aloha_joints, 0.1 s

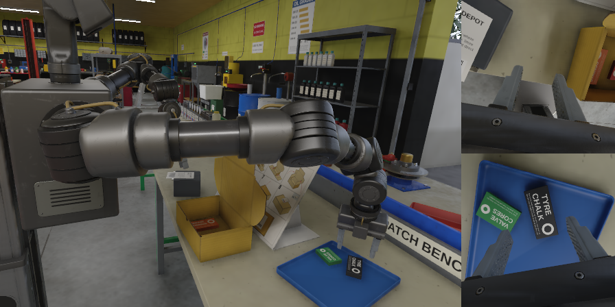R joints 99 27 -127 57 -49 25 -88, 709 -327 879, 20 17 -97, 61 -79 -1, 70. L joints 120 49 -121 141 -58 -5 -4, 412 250 962, 20 -21 -96, -5 -98 21, 40. Torso joints 705. Base. Camera 78 -797 1327, 44 86 -28, 90 -44 5
[2.089, 0.854, -2.107, 2.454, -1.011, -0.087, -0.067, 0.36, 1.719, 0.465, -2.211, 0.991, -0.857, 0.438, -1.537, 0.64, 0.705, 0.000, 0.000, 0.000]

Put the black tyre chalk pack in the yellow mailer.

[2.088, 0.855, -2.107, 2.454, -1.010, -0.089, -0.067, 0.36, 1.715, 0.454, -2.223, 0.965, -0.846, 0.458, -1.575, 0.64, 0.705, 0.000, 0.000, 0.000]
